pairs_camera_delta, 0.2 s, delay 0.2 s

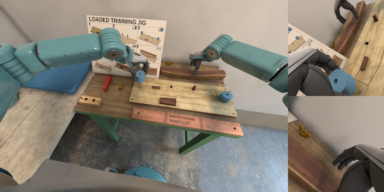R 286 -156 639, 0 58 82, 17 -80 57, 69, tips 15 4 124, 24 89 126, 6 89 125. L -20 -100 538, 0 58 82, -64 63 -45, 42, tips 16 -17 124, 24 -74 125, 7 -74 125. Base. Camera 488, 0 -58 -82

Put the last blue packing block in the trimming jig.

R: position x=+0 y=+0 z=+0 grip=-1 thumb thumb_x=+0 thumb_y=+0 thumb_z=+0 index index_x=+0 index_y=+0 index_z=+0 middle middle_x=+0 middle_y=+0 middle_z=+0 | L: position x=+0 y=+7 z=+10 rotation rx=+0.0 ry=+0.1 rz=+0.0 grip=-15 thumb thumb_x=+1 thumb_y=-20 thumb_z=-4 index index_x=-1 index_y=+11 index_z=-2 middle middle_x=+0 middle_y=+11 middle_z=-3 | base forward=+0 left=+0 turn_left=+0.0
